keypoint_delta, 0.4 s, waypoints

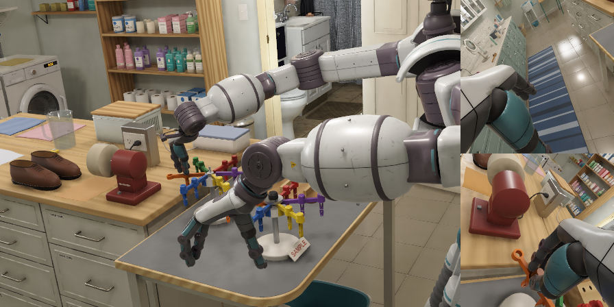R -234 763 1948, 5 99 10, -40 -7 91, 9, tips 20 42 153, 33 67 154, 9 76 154. L -67 617 1066, 0 100 0, 94 0 -33, 119, tips 21 14 152, 30 -130 154, 6 -130 154. Base. Camera 952, -3 35 94, 100 9 0

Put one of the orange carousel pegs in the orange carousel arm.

R500501501502500494498500502t500499500i500501500m500501500 L500500500 B500500500
